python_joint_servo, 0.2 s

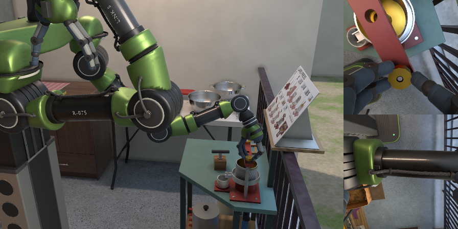R joints 6 91 122 4 108 -3, 237 -245 1569, 0 0 -100, 100 0 0, 126, tips 0 -75 146, 12 74 147, -12 74 147. L joints 15 35 77 25 -83 140, 699 340 1025, -2 2 -100, 88 -48 -3, 20, tips 0 20 145, 12 -16 147, -12 -18 146. Torso joints 699. Base. Camera 631 -930 1762, -19 90 -40, 98 20 -1
right.servo_j([0.106, 1.583, 2.123, 0.071, 1.882, -0.059])
right.gripper.move(0.126)
right.move_thumb(0.000, -0.075, 0.146)
right.move_index(0.012, 0.074, 0.147)
right.move_middle(-0.012, 0.074, 0.147)
left.servo_j([0.261, 0.614, 1.348, 0.444, -1.447, 2.436])
left.gripper.move(0.020)
left.move_thumb(0.000, 0.020, 0.145)
left.move_index(0.012, -0.016, 0.147)
left.move_middle(-0.012, -0.018, 0.146)
torso.move(0.699)
base.move(0.000, 0.000, 0.000)

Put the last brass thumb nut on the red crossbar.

right.servo_j([0.104, 1.583, 2.122, 0.070, 1.883, -0.058])
left.servo_j([0.268, 0.609, 1.350, 0.461, -1.438, 2.431])
left.move_thumb(0.000, 0.021, 0.145)
left.move_index(0.012, -0.017, 0.147)
left.move_middle(-0.012, -0.019, 0.146)
